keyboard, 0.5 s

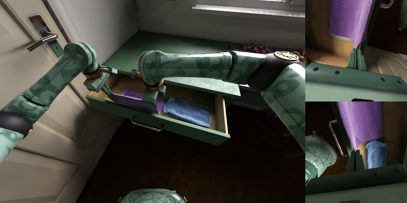R 4 384 296, 2 99 14, 32 -14 94, 2. L -226 395 371, 6 99 13, -30 14 -94, 3. Base. Head 0 52. Camera 1193, 0 79 61, 100 0 0

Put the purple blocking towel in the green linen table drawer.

R> a1 f5 s3 x2 L> a1 f6 s3 k1 x3
